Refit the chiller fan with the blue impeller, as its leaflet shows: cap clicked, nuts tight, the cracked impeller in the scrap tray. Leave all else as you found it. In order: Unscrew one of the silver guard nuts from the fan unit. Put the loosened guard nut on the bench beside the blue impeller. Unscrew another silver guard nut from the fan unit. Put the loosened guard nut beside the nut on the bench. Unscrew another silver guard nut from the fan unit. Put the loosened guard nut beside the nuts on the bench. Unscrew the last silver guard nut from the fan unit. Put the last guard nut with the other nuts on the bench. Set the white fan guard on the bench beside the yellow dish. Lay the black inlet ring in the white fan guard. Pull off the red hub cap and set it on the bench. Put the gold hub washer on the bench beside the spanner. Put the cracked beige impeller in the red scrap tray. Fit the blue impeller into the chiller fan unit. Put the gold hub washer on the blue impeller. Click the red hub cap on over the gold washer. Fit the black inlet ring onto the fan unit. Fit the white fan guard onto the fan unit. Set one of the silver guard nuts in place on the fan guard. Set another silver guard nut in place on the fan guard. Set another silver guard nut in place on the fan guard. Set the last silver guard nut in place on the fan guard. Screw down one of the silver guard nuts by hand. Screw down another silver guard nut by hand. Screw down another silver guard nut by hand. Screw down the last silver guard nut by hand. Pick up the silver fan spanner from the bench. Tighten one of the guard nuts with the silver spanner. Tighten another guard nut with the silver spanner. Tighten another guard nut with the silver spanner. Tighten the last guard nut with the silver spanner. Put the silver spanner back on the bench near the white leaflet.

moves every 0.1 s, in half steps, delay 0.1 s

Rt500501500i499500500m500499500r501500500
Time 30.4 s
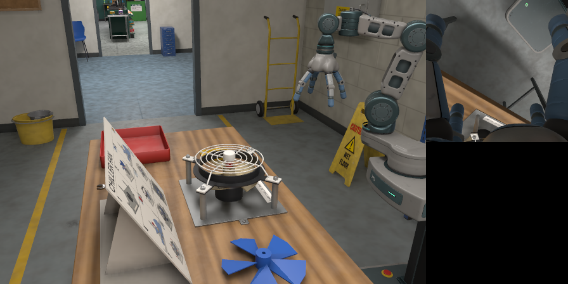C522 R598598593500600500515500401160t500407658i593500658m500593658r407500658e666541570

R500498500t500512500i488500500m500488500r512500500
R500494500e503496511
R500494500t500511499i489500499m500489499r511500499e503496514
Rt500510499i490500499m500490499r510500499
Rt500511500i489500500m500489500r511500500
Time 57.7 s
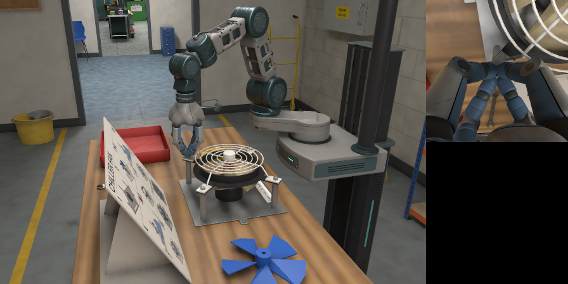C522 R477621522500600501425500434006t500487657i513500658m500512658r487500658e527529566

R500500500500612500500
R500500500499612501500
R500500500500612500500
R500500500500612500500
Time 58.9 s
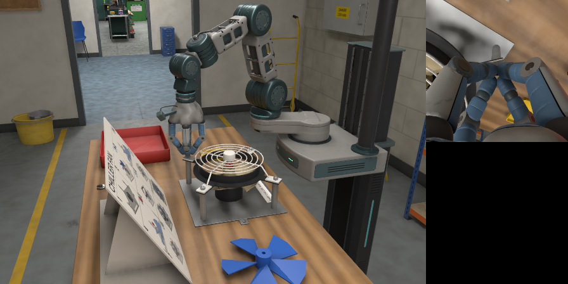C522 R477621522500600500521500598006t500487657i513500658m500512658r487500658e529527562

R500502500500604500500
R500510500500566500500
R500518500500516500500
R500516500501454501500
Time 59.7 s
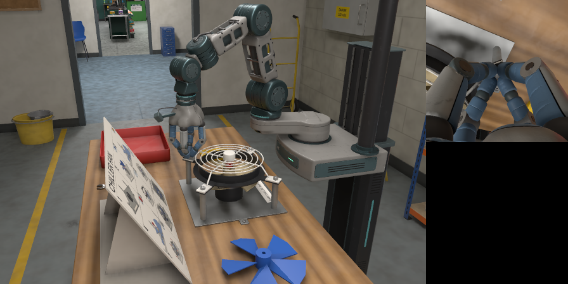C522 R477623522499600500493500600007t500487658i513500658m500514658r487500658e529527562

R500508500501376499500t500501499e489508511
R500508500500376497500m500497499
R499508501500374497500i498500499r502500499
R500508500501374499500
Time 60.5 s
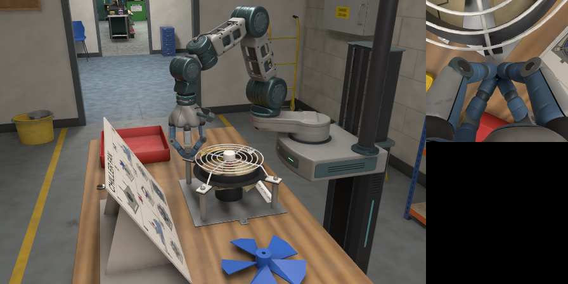C522 R477623522500600500405500470007t500487658i513500658m500513658r487500658e527529565

R500506500501376499500
R500508500500376500500t500503499i497500499
R500508500500376500500m500496498
R500506500501376499500m500495498
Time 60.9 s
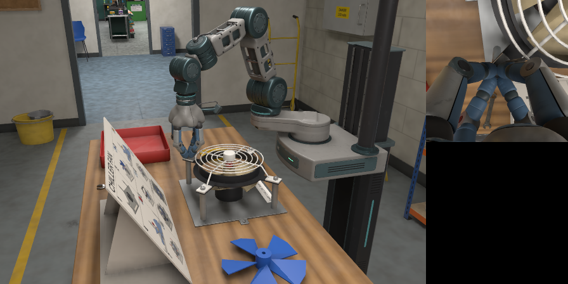C522 R477623522499600500464500407007t500487658i513500658m500513658r487500658e527529566

R500508500501376499500
R500508500501376499500
R500508500500376500500r503500499e496510507
R500508500500376500500t500503499i496500499
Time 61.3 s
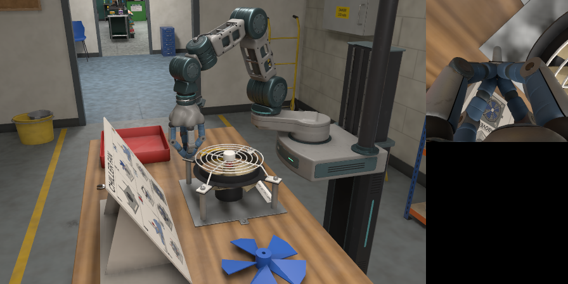C522 R477623522500600500540501408006t500487658i513500658m500513658r488500658e527530567

R500508500501376499500m500495498
R500508500501376499500
R500508500501374499500i496500498
R500508500500374500500m500494498
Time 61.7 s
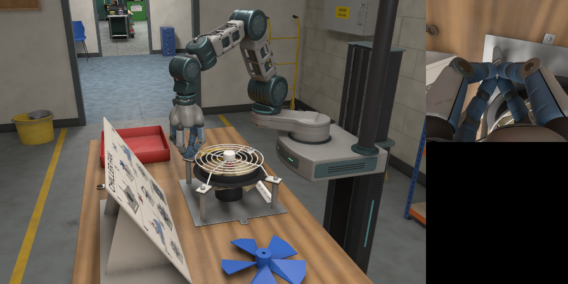C522 R477622522500600501599500486006t500488658i513500658m500513658r488500658e526531568

R500508500500384500500t500503499r504500498
R500508500499426499500
Ri496500498
R500508500500494500500
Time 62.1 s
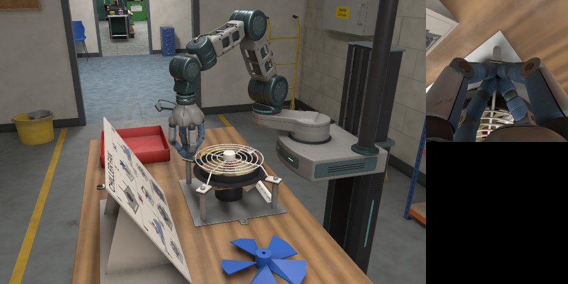C522 R477622522500600500592500539006t500488658i513500658m500513658r488500658e526531568

hold
Rt500504498
R500502500501524499500m500494497
R500492500501568499500i495500497
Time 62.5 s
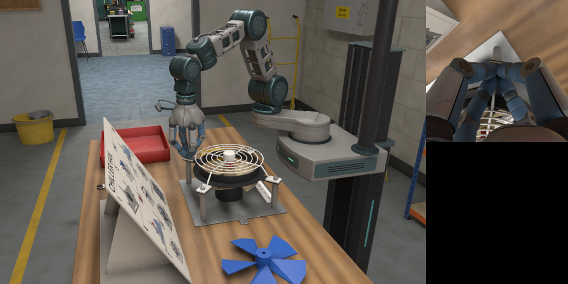C522 R477622522500600500594500533005t500488658i512500658m500512658r488500658e526531568

R500488500500600500500m500494497
R500492500500610500500t500501499i498500499m500497498r501500499
R501498501500612500500t500499500i500500501m500499500r501500500e501500501
R500500500501614501500m500501500r499500500
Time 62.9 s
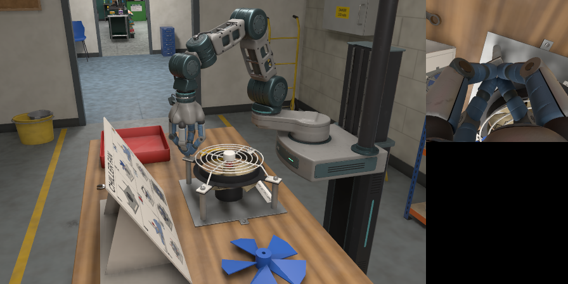C522 R477621522500600500591500458004t500488657i512500658m500512657r488500657e527530568

R500498500501614501500r501500500
R500500500500612500500i499500499r501500500
R500502500500612500500r501500500
R500500500500612500500
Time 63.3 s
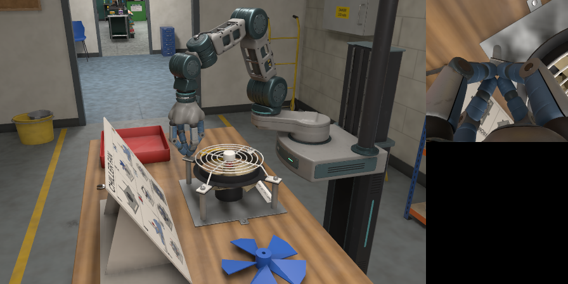C522 R477621522500600501529501404006t500487657i513500658m500513658r487500658e527530567

R500500500500612500500
R500500500500612500500
R500500500500614500500e499500501
R499500499500614500500
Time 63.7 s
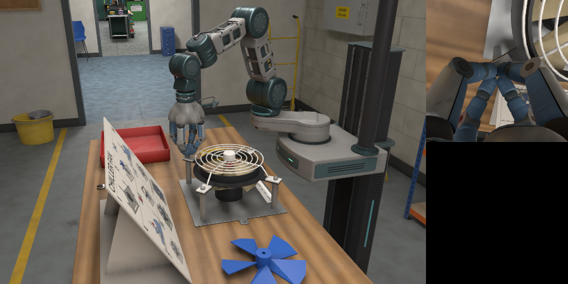C522 R477621522500600501449501414006t500487657i513500658m500513658r487500658e527529567

R500500500500614500500
R500500500500612500500
R500500500500612503500
R500500500500612503500
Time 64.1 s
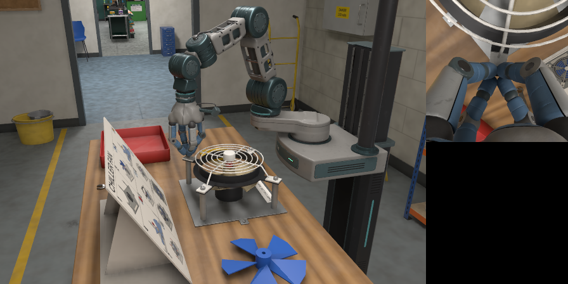C522 R477621522500600501405500470006t500487657i513500658m500513658r487500658e527529566

R500500500500612500500
R500500500500612500500
R501500501500614500500
R501500501499614501500
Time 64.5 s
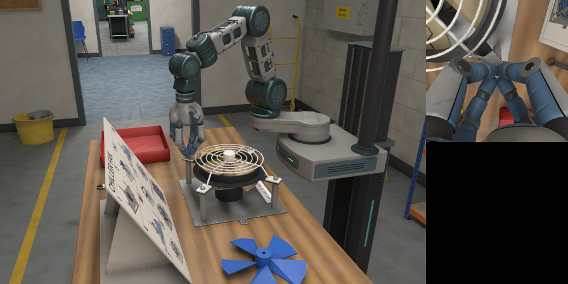C522 R477621522500600501419500559006t500487657i513500658m500513658r487500658e529528564

R500500500500612500500e501498499
R499500499500612500500
R500500500500614500500
R500500500501614501500
